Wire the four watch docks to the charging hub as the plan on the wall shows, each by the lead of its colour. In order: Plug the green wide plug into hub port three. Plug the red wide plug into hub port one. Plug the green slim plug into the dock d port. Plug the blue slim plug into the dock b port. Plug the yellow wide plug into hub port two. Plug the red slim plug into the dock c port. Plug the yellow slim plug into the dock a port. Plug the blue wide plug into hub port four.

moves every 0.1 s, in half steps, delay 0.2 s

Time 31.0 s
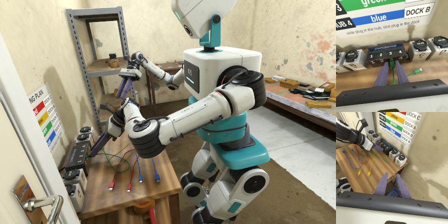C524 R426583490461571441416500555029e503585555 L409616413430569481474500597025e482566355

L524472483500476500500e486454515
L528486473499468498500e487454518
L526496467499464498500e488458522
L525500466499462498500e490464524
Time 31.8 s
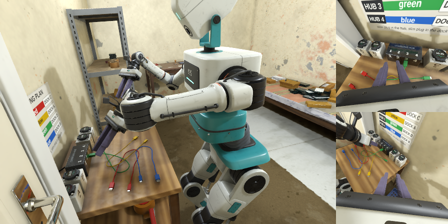C524 R426583490461571441416500555029e503585555 L420611401447570452432499573030e477548362

L526504469499464498500e497472524
L526502467500464500500e498470521
L528504467502464499500e499468519
L526504467501462498500e501474516
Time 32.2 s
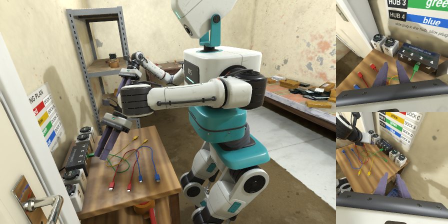C524 R426583490461571441416500555029e503585555 L425612394461570440416500555030e476541367

L526502467499462498500e500486515
L528502467500464500500e500488508
L526504469502464499500e501494502
L526504469502464499500e501492502
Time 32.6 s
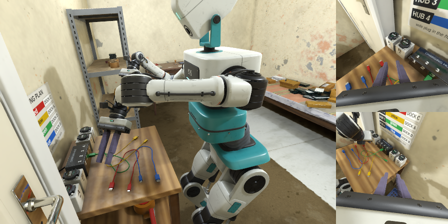C524 R426583490461571441416500555029e503585555 L431613387479570432404500529030e476537370

L526508469500464500500e501492504
L525510470500466500500
L519516478500474500500
L513522486500484500500
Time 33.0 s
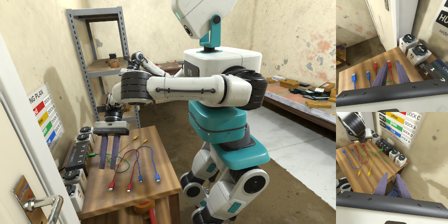C524 R426583490461570441416500555029e503585555 L437614380498571430400499502030e477536370

L505518494
L501512498
hold
hold
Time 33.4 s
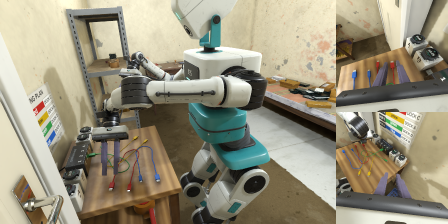C524 R426583490461571441416500555029e503585555 L439618378503571430400499495030e476539370

hold
L500514494
L500530487
L502536485499500498500
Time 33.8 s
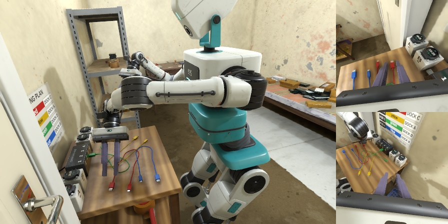C524 R426583490461571441416500555029e503585555 L439619377503571430400499495030e476540369

L501532489
L500524494
L499516498
hold
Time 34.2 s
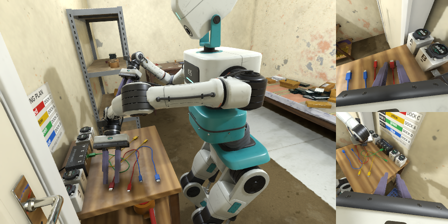C524 R426583490461571441416500555029e503585555 L439627375504571429400500495030e476544369

hold
L501502502502500499470
hold
hold
hold
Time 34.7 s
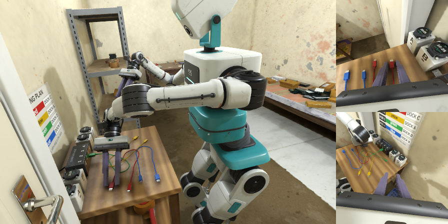C524 R426583490461571441416500555029e503585555 L439627375504571430400500494030e476545369

hold
hold
hold
hold
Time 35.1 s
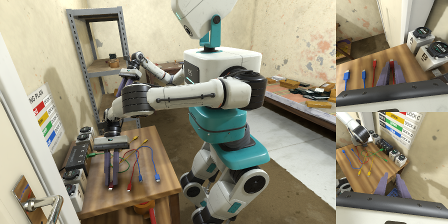C524 R426583490461571441416500555029e503585555 L439627375504571430400500495016e476545369

L502488499
L500470500
L497452503500506500500
L493446506500512500500
L489456514500522500500
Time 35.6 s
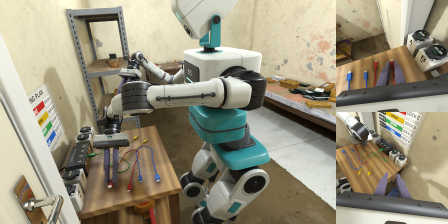C524 R426583490461571441416500555029e503585555 L439619376501571430400500498016e476540367

L487472518500532500500
L485488519498536501500
L485498519498536501500
L483502522500534500500
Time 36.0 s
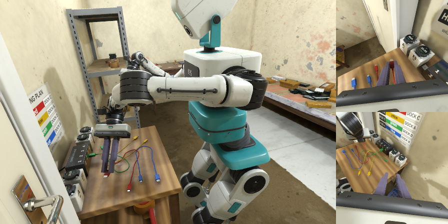C524 R426583490461570441416500555029e503585555 L436614379487571431402500519016e477534366

L483500522502534499500
L485500521502536499500
L486500523500536500500
L484502523500536500500
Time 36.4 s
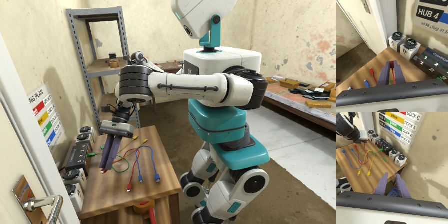C524 R426583490461571441416500555029e503585555 L432614384468571437411500545016e478531364

L483502522500536500500
L485500521500536500500e507480488
L486500523500536500500
L486502523502536499500
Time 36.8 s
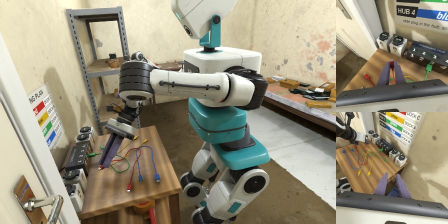C524 R426583490461571441416500555029e503585555 L429614389452571448427500568016e479528362

L485502521502536499500
L486500523500536500500
L484500523500536500500
L481504522500536500500
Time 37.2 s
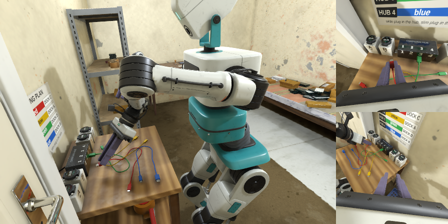C524 R426583490461571441416500555029e503585555 L426615394440571464448500586016e481525357

L478508519500534500500e508494479
L474514512500526500500e504500486
L472516504500516500500
L479516500
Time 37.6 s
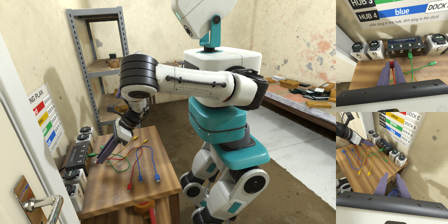C524 R426583490461570441416500555029e503585555 L421616398433571479471501596016e482524353

L487510500
L491504498
L491500496
L493500498
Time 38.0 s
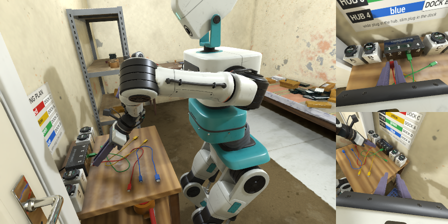C524 R426583490461571441416500555029e503585555 L417619398432571481474501596016e482526353

hold
hold
hold
L496500499
L491500496
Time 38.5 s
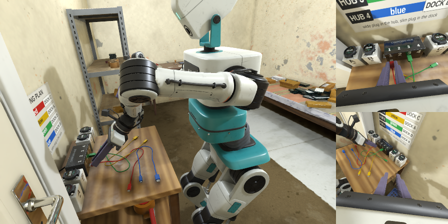C524 R426583490461571441416500555029e503585555 L416619397432571481474500596016e482527353

L490500495
L488500495
L484500494
L479498494
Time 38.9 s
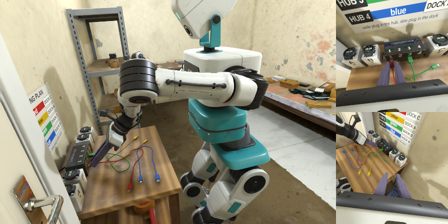C524 R426583490461571441416500555029e503585555 L414619397433572481474501596016e482527352

L477498494
L477498492
hold
L488498495
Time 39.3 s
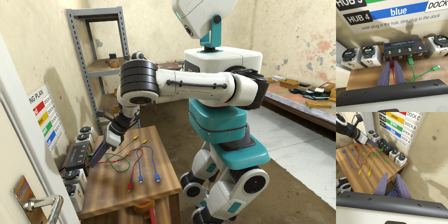C524 R426583490461570441416500555029e503585555 L412619396433572481474501596016e482528352

L496498499
L504498501e501494502
L507498502e501494502
Le501494502
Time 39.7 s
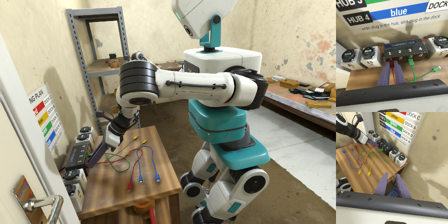C524 R426583490461571441416500555029e503585555 L412619396432571481474500597016e482527352

L507498502500500500500
hold
L507498502500500500510
L507498502500500500509
hold
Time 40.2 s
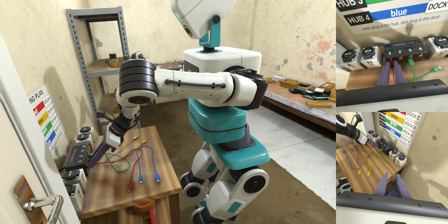C524 R426583490461571441416500555029e503585555 L412619396432571481474500597016e482527353

hold
R499502498500500500496 L500498500
R498504494502506499500 L502490499
R496506487501514498500 L508480500
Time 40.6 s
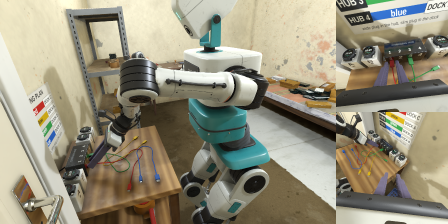C524 R426583490461571441416500555029e503585555 L413619396432571481474500597025e482527353

R491510476501524498500 L521464492499506498500
R489514468502534499500 L533452478499510498500
R489514464504538499500 L550448458500518500500
R489516462501538498500 L565454444500526500500e577480384
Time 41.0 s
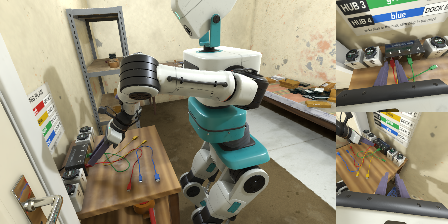C524 R424585486454572448425500566025e502585554 L416613395432571483477501597025e486521347

R487516462501538498500 L569462436500528500500e594514366
R489518464501538498500e454518455 L566466435500528500500e614530369
R489516464501538498500e448520444 L566468433500528500500e633544378
R490516465501538496500e447514438 L568470434500528500500e652560393
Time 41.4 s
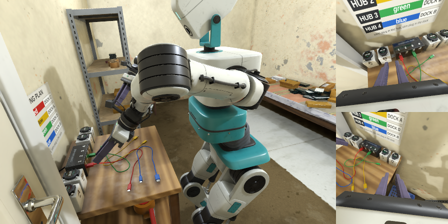C524 R422590477441574467451500587025e493587548 L432602381429571499498500600025e506521319

R488516466501536496500e445498445 L568470432500528500500e665562416
R487518464501536496500e444484452 L566470433499528498500e671566444
R490518465501538498500e444476450 L566468435499528498500e668574470
R490516465501538498500e445474447 L566468435500528500500
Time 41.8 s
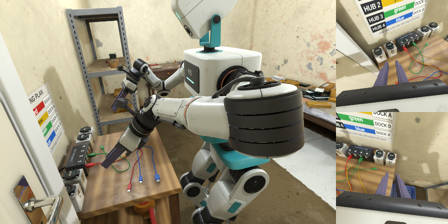C524 R419593469437576485478500597025e481587535 L447595366431571514520500598025e542535300

R490516465501538496500e448472442 L566468435500528500500
R492518465499538496500e453472439 L563470438502528499500
R492518465499538496500e455468440 L547478455502522499500
R489518464499536496500e455450444 L530488473499514498500
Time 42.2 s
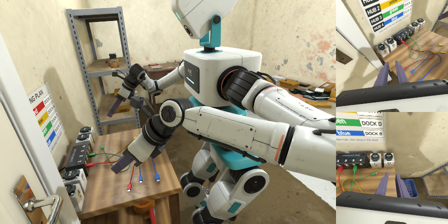C524 R417597461437577505507500600025e469581523 L462587352435570529540500591025e573553302

R489518464499536496500e456434448 L513496486
R492516465499538496500e461432445
R492516465497538497500e470444440
R492516465497536497500e478452438
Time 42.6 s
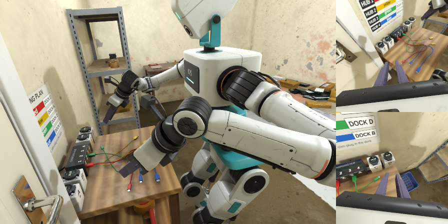C524 R415601454442579520532500595025e460568510 L466585348437570533546500589025e578556304

R492516465497536497500e485462436 L500500500
R494516464497538497500e493472431
R494518464497538497500e498478428
R493518462495536497500e502480429
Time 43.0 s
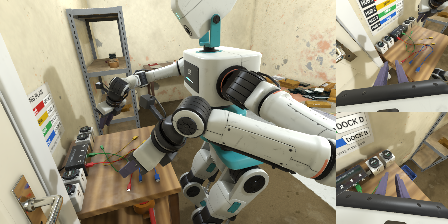C524 R413604446452580535559500581025e456560494 L466586348437571532546500589025e578556304

R493520462495536497500e506474427
R492524467498534499500e510474428
R495528474498526499500e511482445
R496526485496516499500e507490467
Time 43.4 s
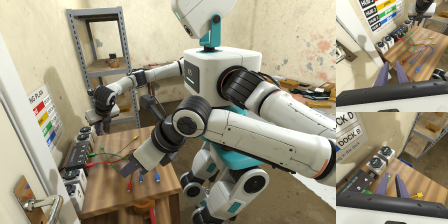C524 R411609438466582545580500561025e457554477 L466586348437571532546500589025e578556304

R498518492e502494487
R499512498e499496496
Re498498501
hold
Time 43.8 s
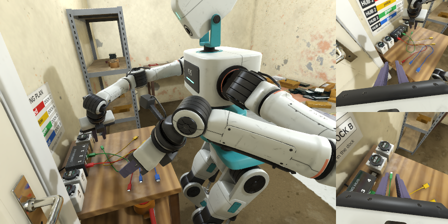C524 R410614435471583548586500552025e459553472 L466586348437571532546500589025e578556304

R500500500500500500500
hold
R498502501
R496512507
R493526512
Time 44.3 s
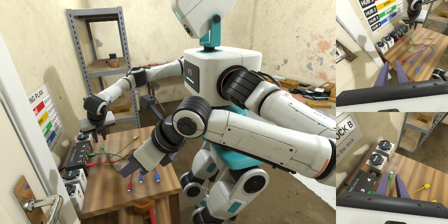C524 R410614435471583548585500552025e459553472 L466586348437571533546500589025e578556304

R491538513
R493546510
R497542505
R501532502
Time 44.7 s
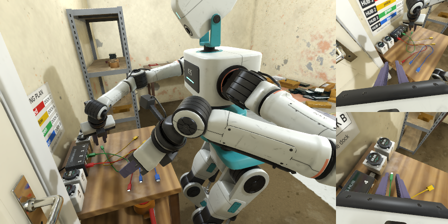C524 R409623438471583548586500552025e459556473 L466586348437571532546500589025e578556304

R500522500
R500512500
R500504500
R500502500500498500500
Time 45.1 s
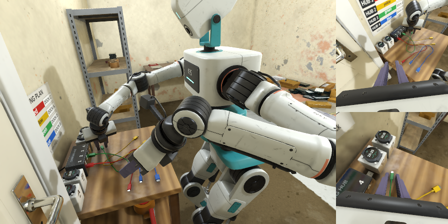C524 R409627438471583548585500552025e459559473 L466586348437571532546500589025e578556304

R500502500500498500475
hold
hold
hold
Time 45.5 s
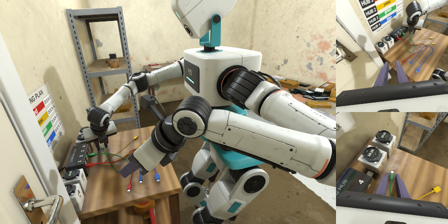C524 R409627438470583548585500553025e459559473 L466586348437571533546500589025e578556304

hold
L500500500
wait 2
R500488500
R498472501
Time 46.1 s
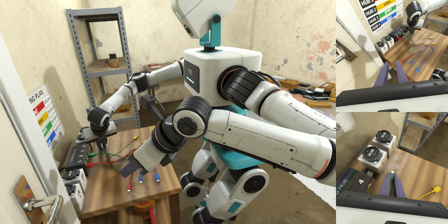C524 R409627438470583547585500553011e459559473 L466586348437571533546500589025e578556304

R497452505500494500500
R498444509500486500500
R499456517500476500500
R497474524500468500500
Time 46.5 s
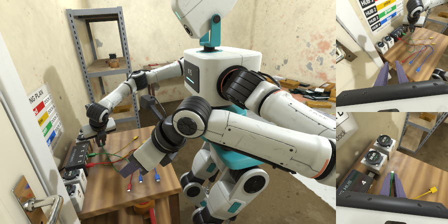C524 R408620438468583546583500556011e457554478 L466586348437571533546500589025e578556304

R495490524500464500500
R497498524501464498500
R497500524501462498500
R497500524500462500500
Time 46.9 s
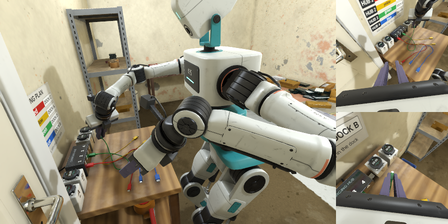C524 R408615443458583537566501575011e455551492 L466586348437571533546500589025e578556304

R497500524500462500500
R497500524500464500500
R497502524499464498500
R497502524499462498500
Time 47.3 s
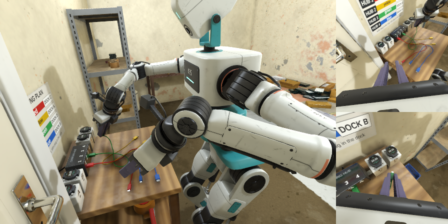C524 R407614449449583523542500591011e456550508 L466586348437571533546500589025e578556304

R498500523500462500500
R498500523500464500500
R497502524500464500500
R497502524500462500500
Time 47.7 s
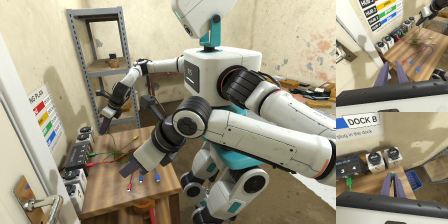C524 R407615454445583508514500599011e460549523 L466586348437571533546500589025e578556304

R496504522500462500500
R491506519499464498500e530494554
R482514511499474498500e517496528
R478520504500484500500e508504512
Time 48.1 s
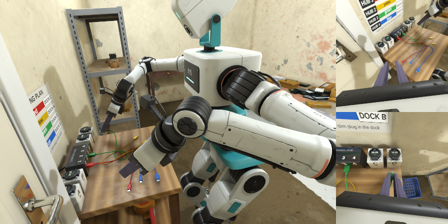C524 R405615459445583490482500598011e466548536 L466585348437571533546500589025e578555304

R481516499e501504502
R487508498498498501500e496498495
R491504496e496502495
R491498496500500500500e496502495 Le500496500
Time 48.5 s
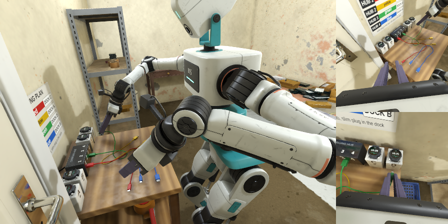C524 R402619460446583486474500597011e467548537 L466586348437571533546500589025e578556304

hold
R498500501
hold
hold
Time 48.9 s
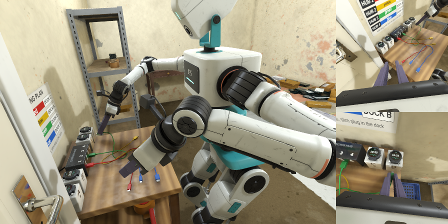C524 R400619459446583485474500597011e467548536 L466586348437571533546500589025e578556304

R492500500
R485500498
R484500496
R487500498
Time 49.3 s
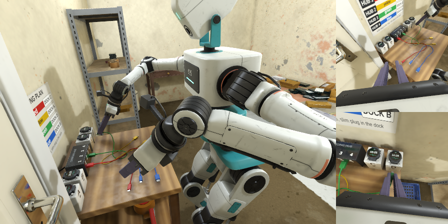C524 R398619459446583485474500597011e466549536 L466586348437571533546500589025e578556304

R484500496
R482500495
R478500496
R478500496
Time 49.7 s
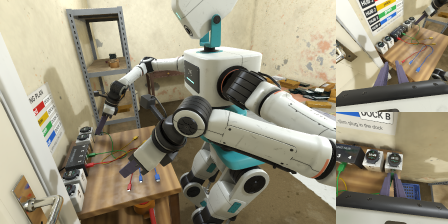C524 R397619459447584486474500597011e465549534 L466585348437571532546500589025e578556304

R482500497
hold
R494500500
R503500503
